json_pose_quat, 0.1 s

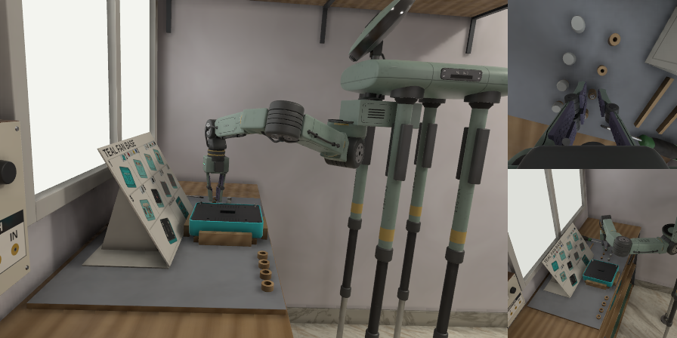R 670 -57 807, 0 0 -100, 94 33 0, 19. Base. Camera 600 1152 1144, -5 -98 -19, -100 4 6
{"arm": {"position": [0.670, -0.057, 0.807], "rotation": [0.000, 0.578, 0.816, 0.002], "gripper": 0.019}, "base": [0.000, 0.000, 0.000]}

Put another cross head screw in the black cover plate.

{"arm": {"position": [0.670, -0.057, 0.804], "rotation": [0.000, 0.578, 0.816, 0.004], "gripper": 0.000}}
